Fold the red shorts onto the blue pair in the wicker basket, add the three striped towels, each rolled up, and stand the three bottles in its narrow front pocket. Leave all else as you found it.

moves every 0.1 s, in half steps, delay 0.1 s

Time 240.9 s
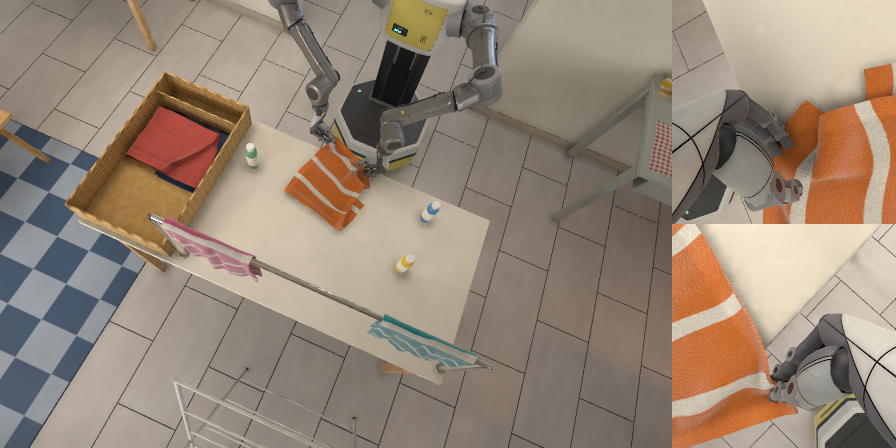C569 R532854468571561464434575498000t517544636i526556636m508557637r489552631e481758557 L563847435431571511430430514037t514476634i525422636m506423635r489422632e652757472

Rt505537482 L504492501
Rt505537482 L504484501500500502500m501493502
Rt505537482 L504470501i500500499m501495501
Rt505537482 L502458500500500502500i500502499m501498500
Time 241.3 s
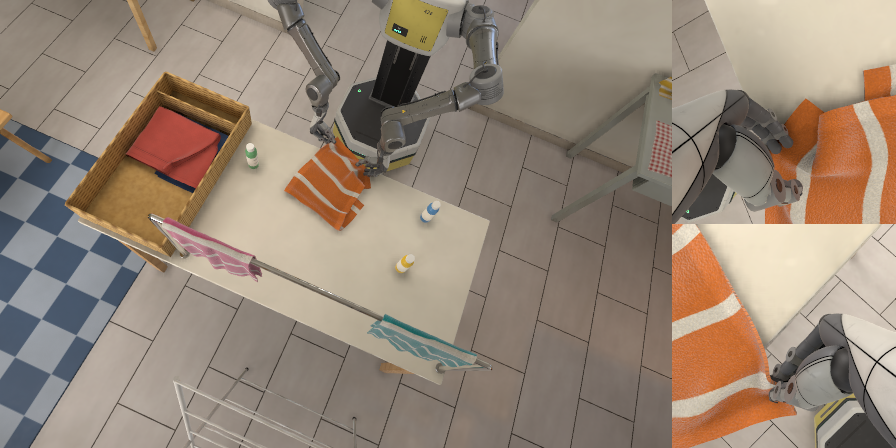C569 R532854468571561464434575498000t517544636i526556636m508557637r489552631e481758557 L563844435430571511430430514042t514476634i525420636m507416637r489422632e653755472

Rt505537482 L497458493i500502500m500505499
Rt505537482 L492466483500502502500m500507498
Rt505537482 L486476470500504500500
Rt505537482 L482484459500506500500
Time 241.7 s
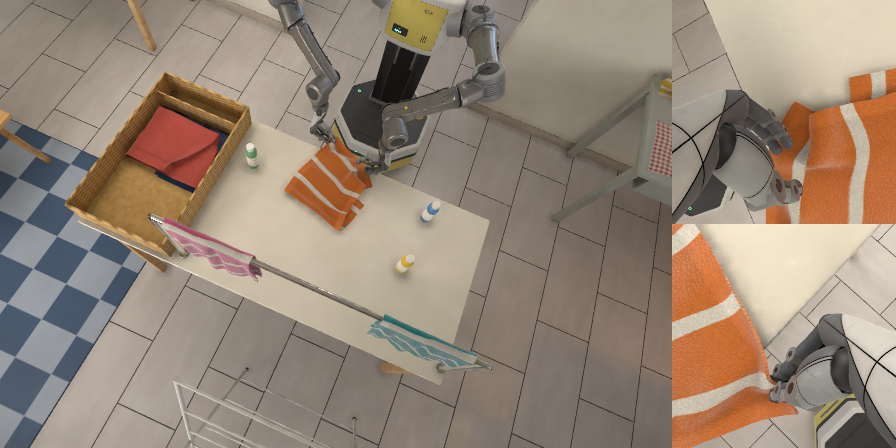C569 R532854468571561464434575498000t517544636i526556636m508557637r489552631e481758557 L561836431430571512431429515038t514476634i525422636m507422635r489422632e652754473

Rt505537482 L480494457500506500500
Rt505537482 L479502461500504502500
Rt505537482 L484508469500504502500
Rt505537482 L489508476
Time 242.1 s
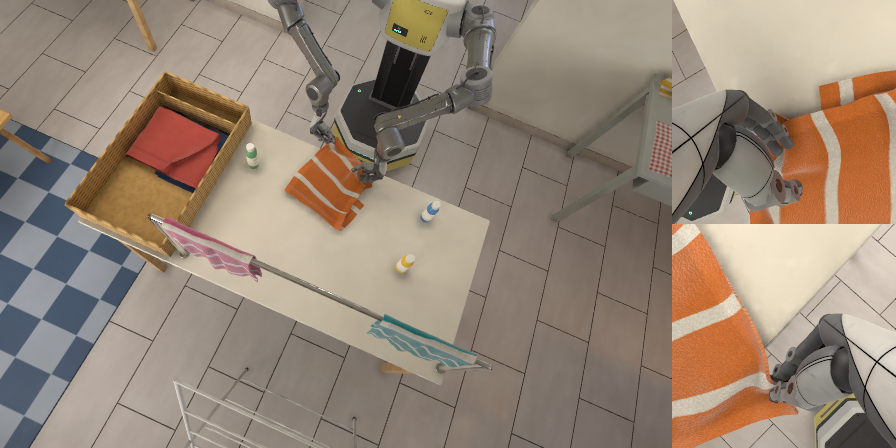C569 R532854468571561464434575498000t517544636i526556636m508557637r489552631e481758557 L556837422430570515432429517037t514476634i525422636m507422635r489422632e644761473

Rt505537482 L496506487498502500500
Rt505537482
Rt505537482 L502498502
Rt505537482
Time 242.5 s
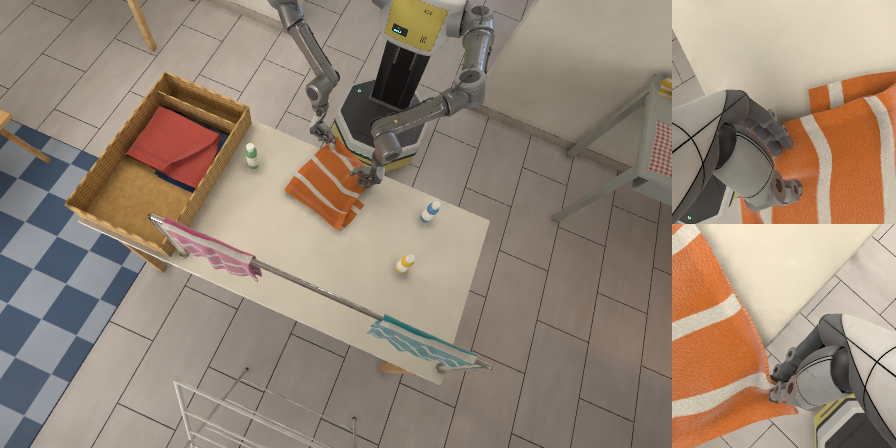C569 R532854468571561464434575498000t517544636i526556636m508557637r489552631e481758557 L556838420431570516432429519037t514476634i525422636m507422635r489422632e641763473

Rt505537482
Rt505537482 L509498505500498500500
Rt505537482 L518500513502496500500e508494497
Rt505537482 L531502521506494499500e521490497
Rt505537482 L540502528506492499500e533486495
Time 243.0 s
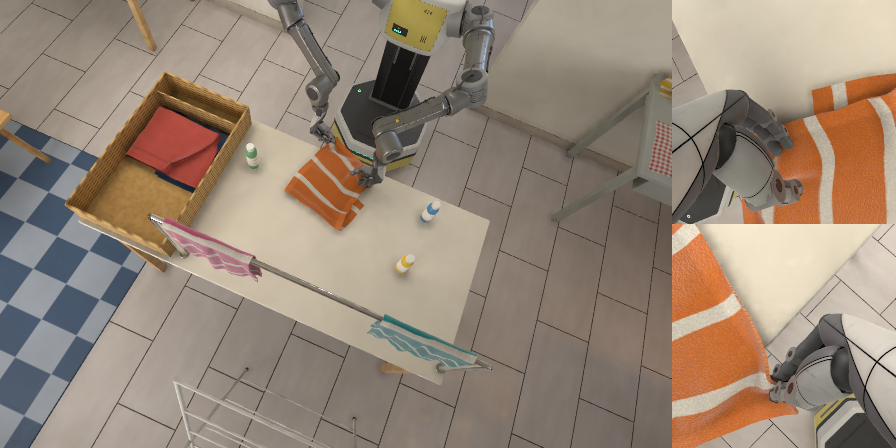C569 R532854468571561464434575498000t517544636i526556636m508557637r489552631e481758557 L558838422431570515432429516037t514476634i525422636m507422635r489422632e645761472

Rt505537482 L546502531508492499500
Rt505537482 L548504531508492497500
R502498500t505537482 L541504526508492497500
Rt505537482 L528502518
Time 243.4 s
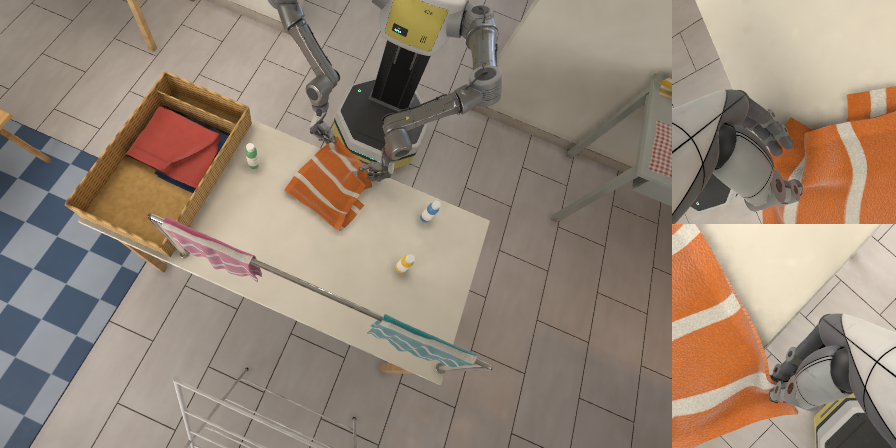C569 R532854468571561464434575498000t517544636i526556636m508557637r489552631e481758557 L567839428430570514430429508037t514476634i525422636m507422635r489422632e655757472

Rt505537482 L517500510504498499500
Rt505537482 L507498505
Rt505537482
Rt505537482
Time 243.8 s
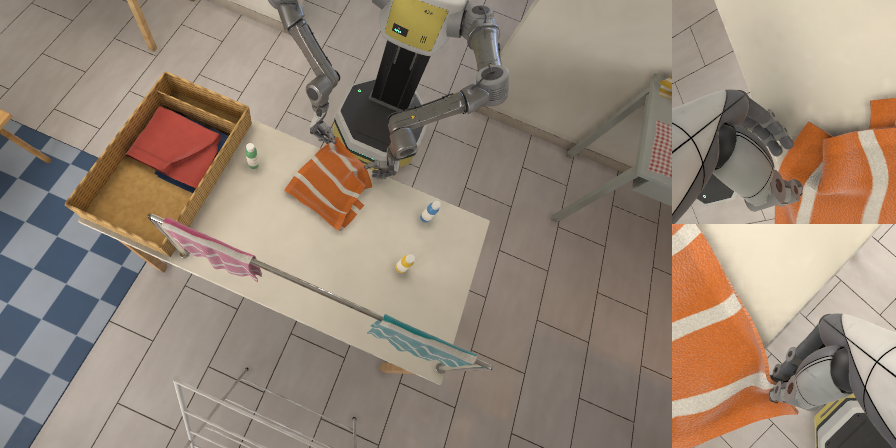C569 R532854468571561464434575498000t517544636i526556636m508557637r489552631e481758557 L570840430431571515429430505037t514476634i525422636m507422635r489422632e657756471

Rt505537482
Rt505537482
Rt505537482
Rt505537482 L500498502
Rt505537482
Rt505537482
Rt505537482
Rt505537482
Rt505537482 L500498500
Rt505537482 L499500496
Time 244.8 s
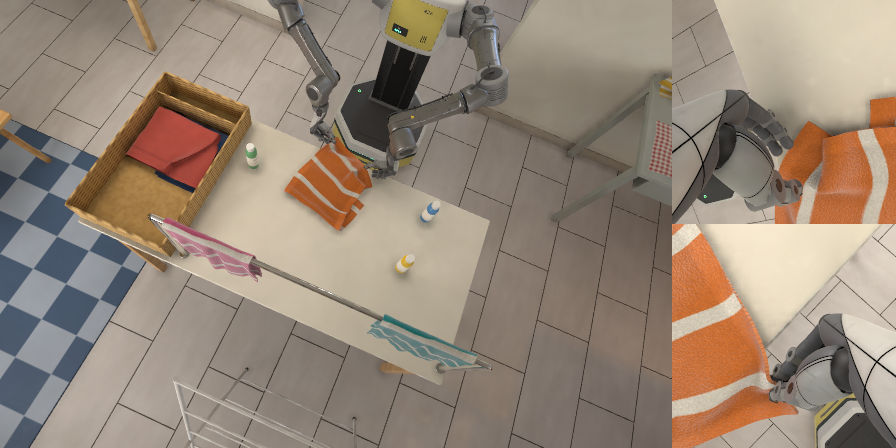C569 R532854468571561464434575498000t517544636i526556636m508557637r489552631e481758557 L570840430431571515429430505037t514476634i525422636m507422635r489422632e657756471

Rt505537482 L497502490502500500500
Rt505537482 L494506485504498499500
Rt505537482 L494510483504498499500
Rt505537482 L496512487504500499500
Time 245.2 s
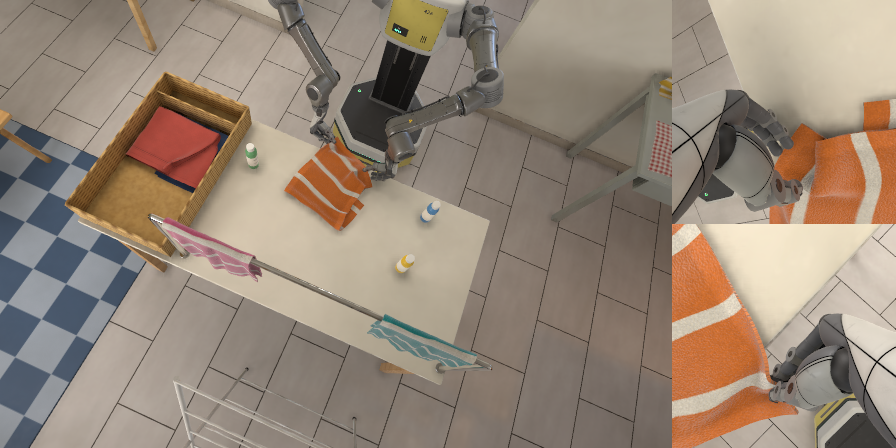C569 R532854468571561464434575498000t517544636i526556636m508557637r489552631e481758557 L568841426431571516429430502037t514476634i525422636m507422635r489422632e653760471

Rt505537482 L497514493504500499500
Rt505537482 L496516497
Rt505537482 L496518499
Rt505537482 L498514500
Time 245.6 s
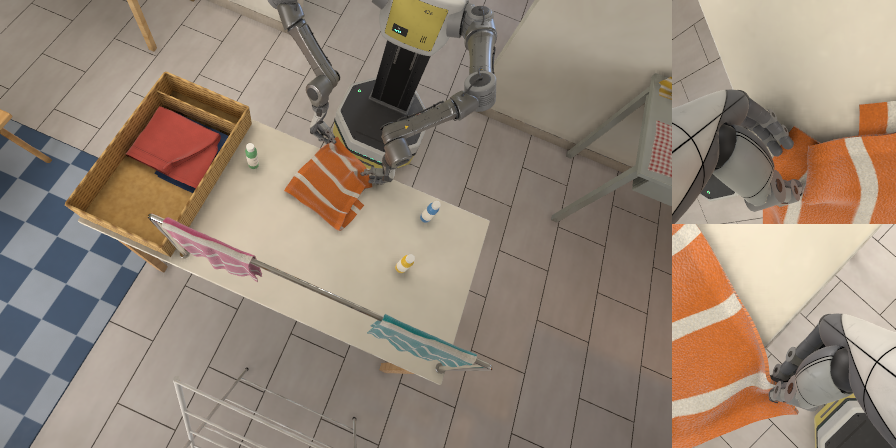C569 R532854468571561464434575498000t517544636i526556636m508557637r489552631e481758557 L567845425432571518428430501037t514476634i525422636m507422635r489422632e650764471

Rt505537482 L500510502
Rt505537482
Rt505537482
Rt505537482
Rt505537482
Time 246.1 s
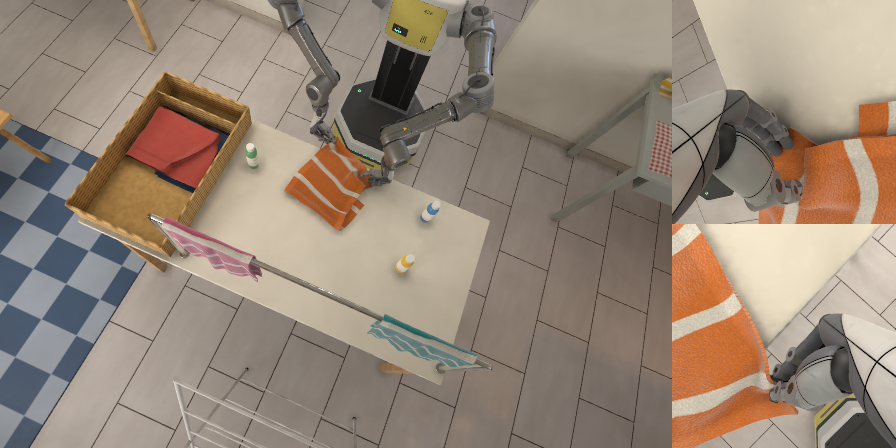C569 R532854468571561464434575498000t517544636i526556636m508557637r489552631e481758557 L567847425432571518428430501037t514476634i525423636m507422635r489422632e649765471

Rt505537482 L504500503
Rt505537482 L507502507500502500500
Rt505537482 L512502512500504500500
Rt505537482 L518502515500504500500i500498500
Rt505537482 L522504517500506500500m499500501
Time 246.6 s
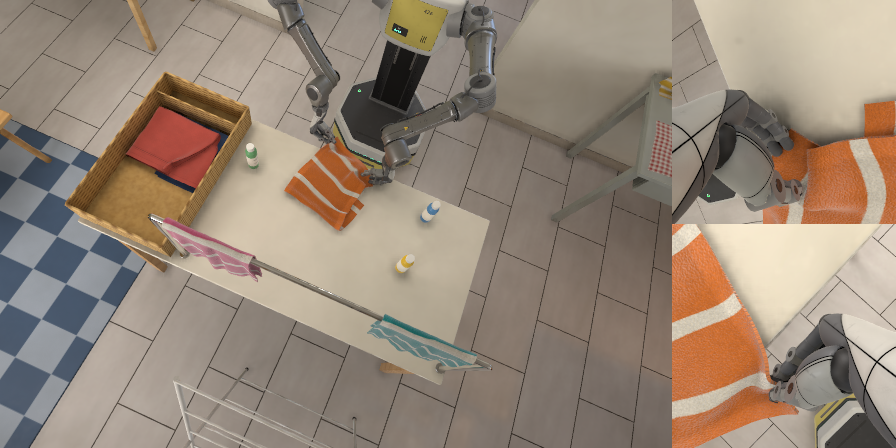C569 R532854468571561464434575498000t517544636i526556636m508557637r489552631e481758557 L569847427432571519428431502036t514476634i525425635m507423635r489422632e652764470

Rt505537482 L521504521500508500500
Rt505537482 L521504523500508500500i500495500
Rt505537482 L519502523502508500500m500497501
Rt505537482 L519502523502508500500i501494501
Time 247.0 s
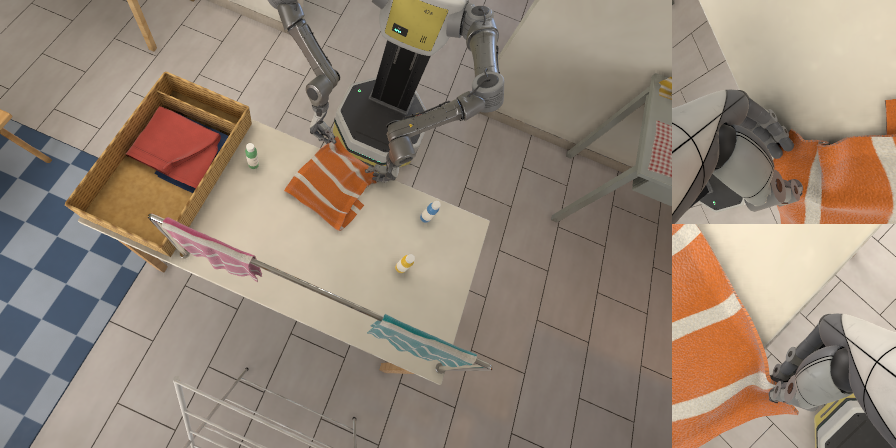C569 R532854468571561464434575498000t517544636i526556636m508557637r489552631e481758557 L573848431433571523428431507034t514476634i524425634m506425635r489422632e658762470

Rt505537482 L519502525500506500500i501494501m500496500
Rt505537482 L517502525500506500500i501493502m500495501
Rt505537482 L513502520502506500500m500495501
Rt505537482 L508502513502504500500i500492502m500496501
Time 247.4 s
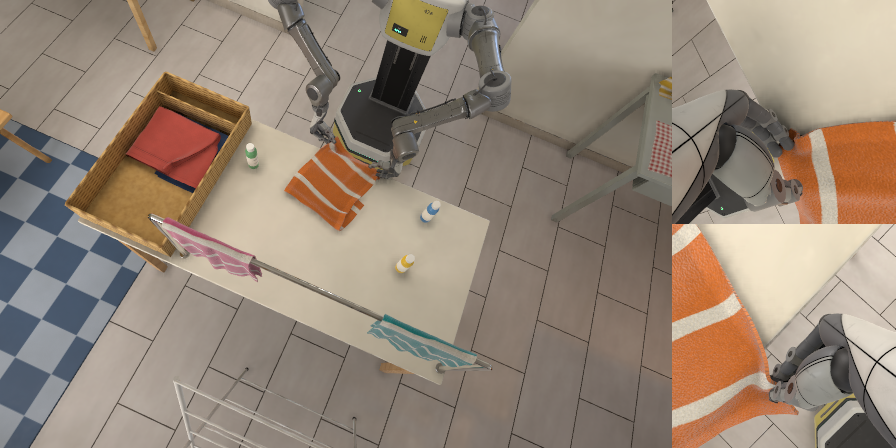C569 R532854468571561464434575498000t517544636i526556636m508557637r489552631e481758557 L577847436434571526429430510036t514476634i525425635m506422635r489422632e662761470

Rt505537482 L505504509
Rt505537482 Li500492501
Rt505537482 Li500491501
Rt505537482
Rt505537482 L502494502500500500500i501490501m500499500
Rt505537482 L500484500
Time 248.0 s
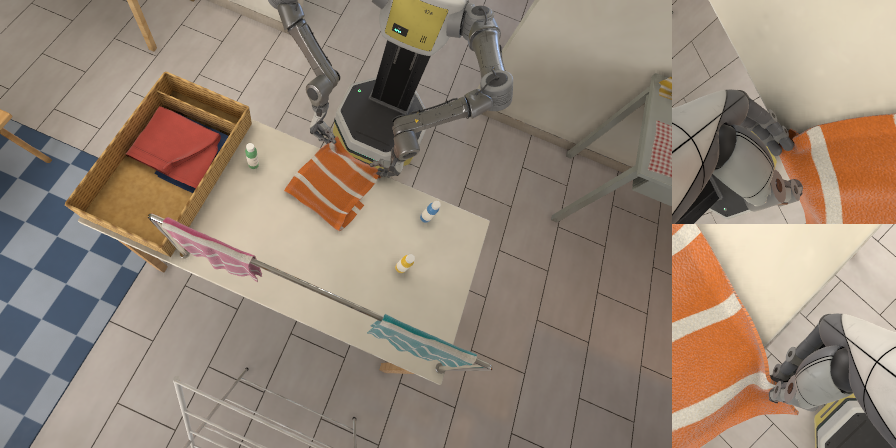C569 R532854468571561464434575498000t517544636i526556636m508557637r489552631e481758557 L577847437435571526429430511037t514476634i524424635m506421636r489422632e663760470

Rt505537482 L496476497502500500500i501491501m500501500
Rt505537482 L489468492i501496501m500502500
Rt505537482 L478466483502498500500i500503500
Rt505537482 L466476467500496500500i499507499
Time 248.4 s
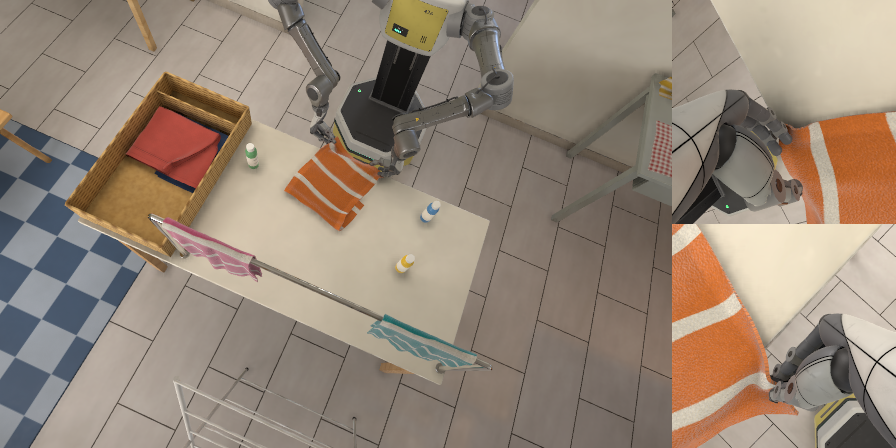C569 R532854468571561464434575498000t517544636i526556636m508557637r489552631e481758557 L575842435435571527429430510042t514476634i526415637m506422636r489422632e660759471

Rt505537482 L456488455500496500500i499507499
Rt505537482 L452498455500494500500
Rt505537482 L455508459498492500500
Rt505537482 L466514469498490502500
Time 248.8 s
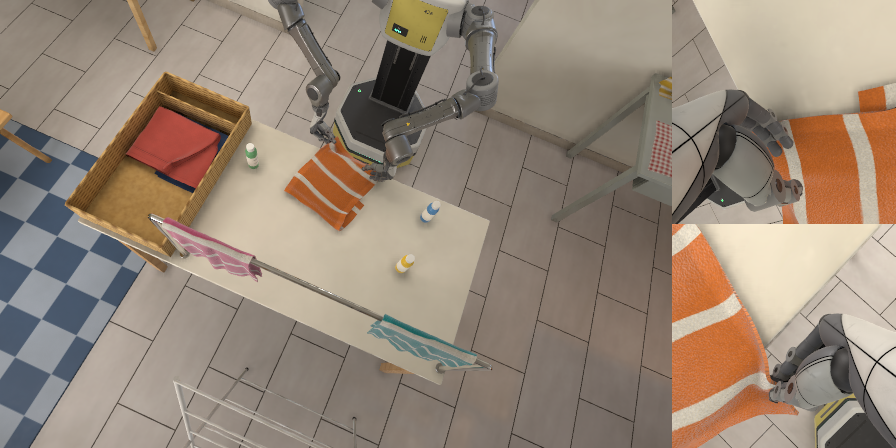C569 R532854468571561464434575498000t517544636i526556636m508557637r489552631e481758557 L565840425434571525428431507038t514476634i525422636m506422636r489422632e645766471

Rt505537482 L477518479498492502500
Rt505537482 L490522488
Rt505537482 L498522498
Rt505537482 L502518500
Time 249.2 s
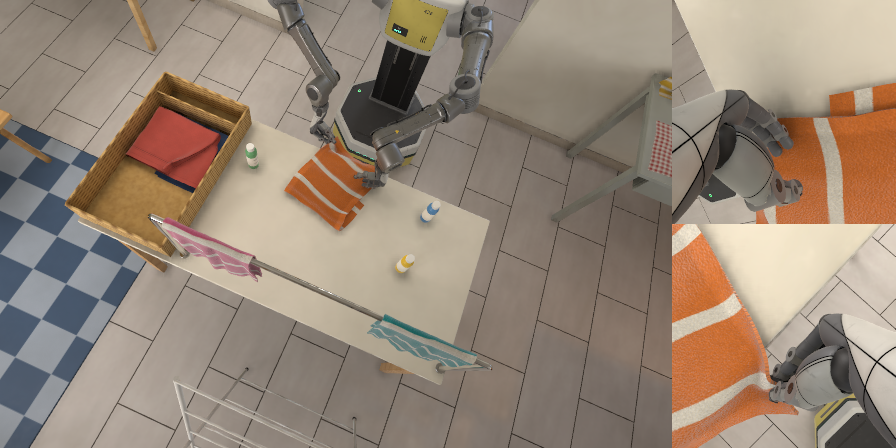C569 R532854468571561464434575498000t517544636i526556636m508557637r489552631e481758557 L560845421433571522428430504037t514476634i525422636m506422636r489422632e639771472

Rt505537482 L502512502
Rt505537482 L502506502
Rt505537482
Rt505537482
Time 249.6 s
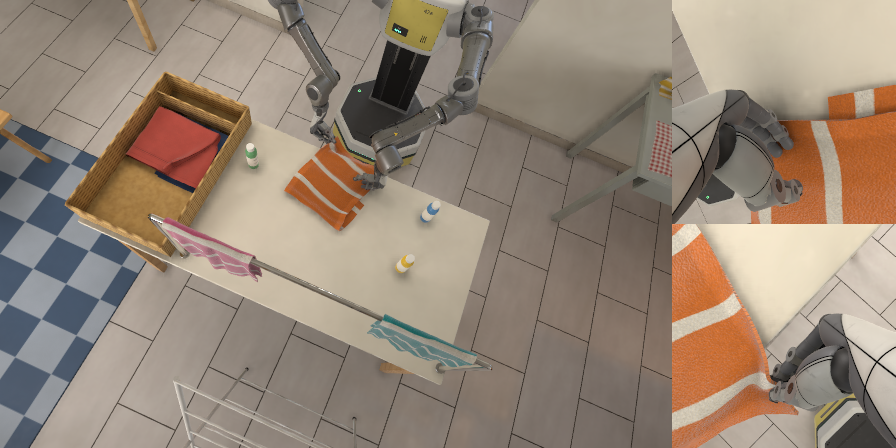C569 R532854468571561464434575498000t517544636i526556636m508557637r489552631e481758557 L561847421433571522428431504036t514476634i525424635m506424635r489422632e639772472

Rt505537482
Rt505537482 L501502504
Rt505537482 L507502509500502502500i501498500m501497500
Rt505537482 L512502516500506502500
Rt505537482 L519500521500508500500m500496501
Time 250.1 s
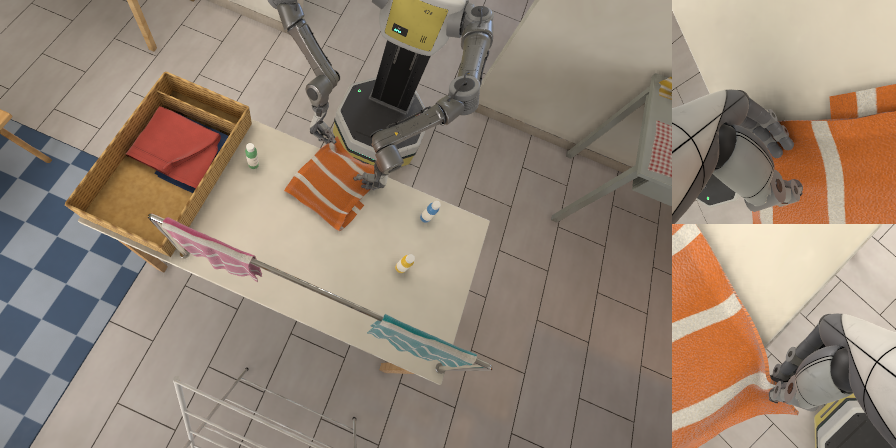C569 R532854468571561464434575498000t517544636i526556636m508557637r489552631e481758557 L561847422433571523429430506035t514476634i525424635m507425634r489422632e641771472

Rt505537482 L525500526500508500500i500497500m500495501
Rt505537482 L526502528502510502500m500495501
Rt505537482 L524502528502512502500i500497500m500495501
Rt505537482 L524504530500510500500m500494501
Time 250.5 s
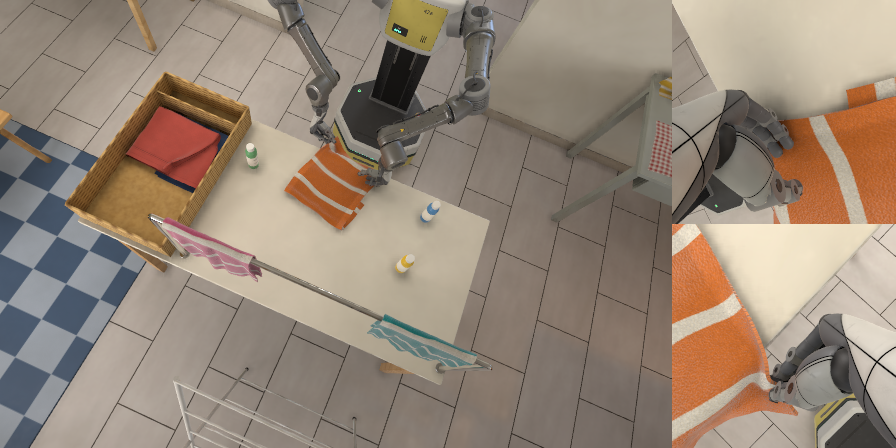C569 R532854468571561464434575498000t517544636i526556636m508557637r489552631e481758557 L566847427435570528430430511036t514476634i525423635m507424635r489422632e649768470

Rt505537482 L524504530500510500500i500497501
Rt505537482 L524502530502510500500m499494502
Rt505537482 L522504529502510500500m499494502
Rt505537482 L522504529502510500500m499494502
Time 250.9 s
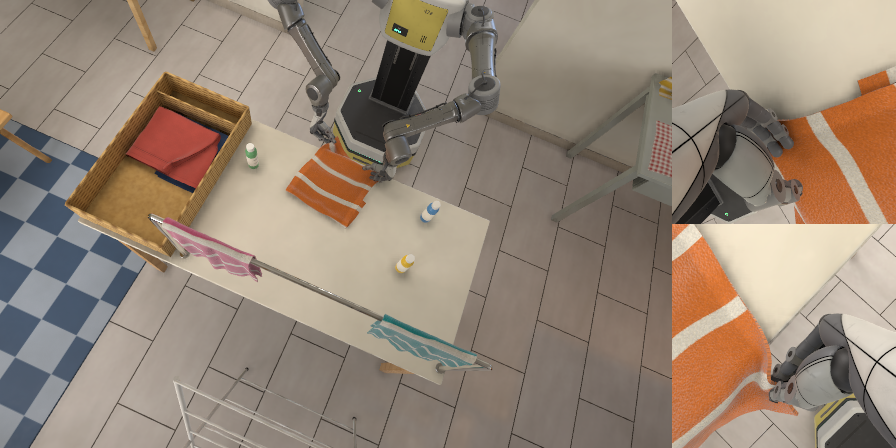C569 R532854468571561464434575498000t517544636i526556636m508557637r489552631e481758557 L571847433437571532430430517037t514476634i525423635m506423635r489422632e656766470

Rt505537482 L520504529502508500500i499497501
Rt505537482 L517504525502506500500m500494501
Rt505537482 L512504518502506500500
Rt505537482 L507502511
